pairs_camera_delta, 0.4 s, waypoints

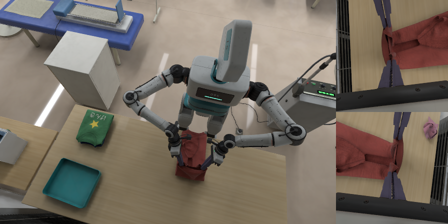R 82 312 1179, 24 81 53, -15 57 -81, 3. L 215 335 1169, -43 69 57, 15 -57 81, 3. Base. Camera 2100, 2 -46 -89

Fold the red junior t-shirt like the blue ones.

R: position x=+0 y=-1 z=+0 rotation rx=-0.2 ry=-0.1 rz=+0.0 grip=-3 | L: position x=+0 y=-1 z=+0 rotation rx=-0.2 ry=+0.0 rz=+0.0 grip=-1 | base forward=-95 left=+0 turn_left=+0.0
